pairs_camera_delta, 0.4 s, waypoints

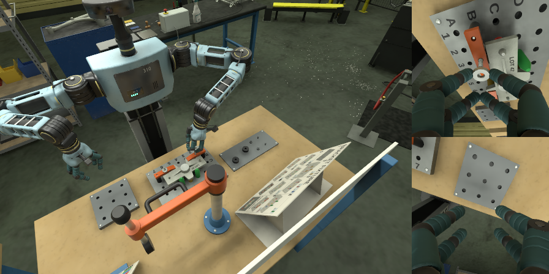R -439 126 788, 5 67 74, -57 63 -53, 40, tips 19 -28 131, 19 28 131, -19 28 131, -19 -28 130. L -61 48 945, -27 72 65, 30 70 -65, 19, tips 19 18 131, 19 -17 131, -19 -8 129, -19 7 128. Base. Camera 862, -5 -67 -74

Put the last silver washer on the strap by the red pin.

R: position x=+1 y=-1 z=+0 grip=+1 thumb thumb_x=+1 thumb_y=-1 thumb_z=+0 index index_x=+0 index_y=+1 index_z=+0 middle middle_x=+0 middle_y=+1 middle_z=+0 ring ring_x=+0 ring_y=+0 ring_z=+0 | L: position x=-6 y=+12 z=+9 rotation rx=-0.3 ry=-0.4 rz=+0.1 grip=-15 thumb thumb_x=+0 thumb_y=-4 thumb_z=-1 index index_x=+0 index_y=+7 index_z=-3 middle middle_x=+0 middle_y=-2 middle_z=+0 ring ring_x=+0 ring_y=+2 ring_z=+1 | base forward=+1 left=-1 turn_left=+0.0
